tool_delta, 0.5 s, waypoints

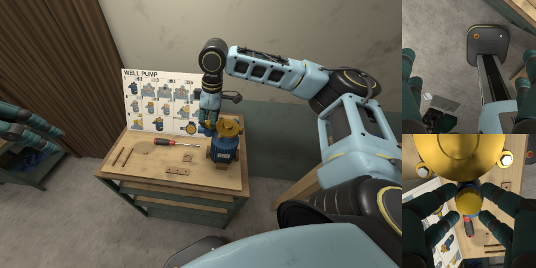R 32 363 377, 0 100 0, -26 0 -97, 23, tips 18 -20 131, 19 20 131, -19 19 131, -19 -20 131. L -305 186 123, 0 100 0, 91 0 41, 112, tips 19 66 131, 19 -66 131, -19 -66 131, -19 66 131. Base. Head -24 49. Camera 1392, 0 75 66, 100 0 0

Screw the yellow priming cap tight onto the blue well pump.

R500500503500500500483t500509500i500491500m500490500r500507500 L500500500 B500500500
